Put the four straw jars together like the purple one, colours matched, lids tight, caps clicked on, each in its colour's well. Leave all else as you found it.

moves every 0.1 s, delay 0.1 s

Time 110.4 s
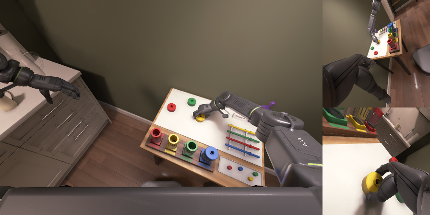C555 R564673351500600500400500508052t513509605i521573606m505574605r492534552l483533547e591589290 L402598326499600500404499473081t513510603i518411604m503410605r489410602l476412586e373544250 E500555

R500499498m499479495r500500498l500500498
hold
hold
R501499499r500501498l500501499
hold
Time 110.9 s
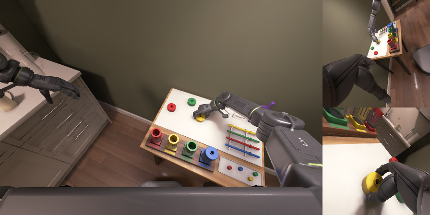C555 R564673351500600500400500508052t512509605i521573606m505574605r492534549l482533544e591589290 L402598326499600500404499473081t513510603i518411604m503410605r489410602l476412586e373544250 E500555

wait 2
R500485498500494500500
R498470497500487500500t504538488i497480497r499501499l500501499
R493453492500473500500
R486444486500461500500
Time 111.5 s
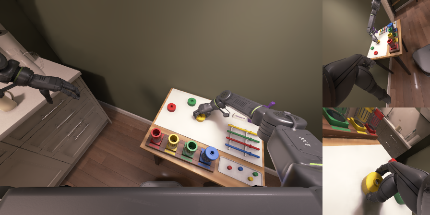C555 R563670350500600500400500503052t512509605i520573605m505574605r492534548l482534544e592587290 L402598326499600500404499473081t513510603i518411604m503410605r489410602l476412586e373544250 E500555

R478445477500452500500e505470513
R470452469500447500500e500467517
R463462462500446500500e493465522
R458471457499445500500e485461525
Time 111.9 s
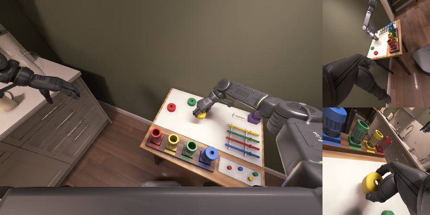C555 R559655347500600500406500466052t513509605i519573605m504574605r491535547l482535543e596578293 L402598326499600500404499473081t513510603i518411604m503410605r489410602l476412586e373544250 E500555

R453476452499445500500e477458528
R451478450499446500500e470457529
R453480450499446499500e463459528
R456481453498446499500e455465527
